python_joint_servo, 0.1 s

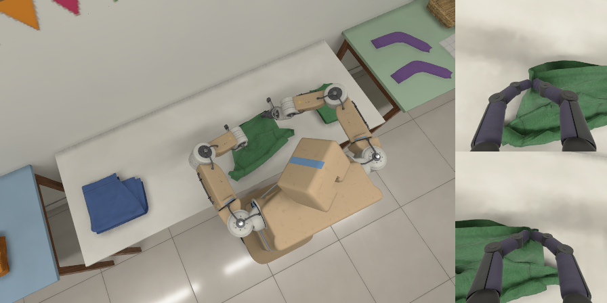R joints 95 11 -119 87 -54 -24 -110, 527 -143 149, 51 1 -86, 7 -100 4, 0, tips 0 -10 144, 0 7 144. L joints 95 10 -115 96 -61 -27 -85, 477 111 150, 48 -4 -88, 14 -98 12, 0, tips 0 9 144, 0 -6 144. Torso joints 568. Base. Camera -28 331 1512, 30 -12 -94, -43 -90 -2
right.servo_j([1.661, 0.196, -2.077, 1.518, -0.941, -0.421, -1.920])
right.gripper.move(0.000)
right.move_thumb(0.000, -0.010, 0.144)
right.move_index(0.000, 0.007, 0.144)
left.servo_j([1.651, 0.167, -2.006, 1.673, -1.059, -0.467, -1.492])
left.gripper.move(0.000)
left.move_thumb(0.000, 0.009, 0.144)
left.move_index(0.000, -0.006, 0.144)
torso.move(0.568)
base.move(0.000, 0.000, 0.000)

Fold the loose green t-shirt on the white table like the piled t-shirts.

right.servo_j([1.730, 0.196, -2.053, 1.585, -1.008, -0.436, -1.880])
right.move_thumb(0.000, 0.010, 0.133)
right.move_index(0.000, -0.021, 0.127)
left.servo_j([1.713, 0.211, -1.958, 1.791, -1.116, -0.470, -1.394])
left.move_thumb(0.000, -0.010, 0.133)
left.move_index(0.000, 0.021, 0.127)
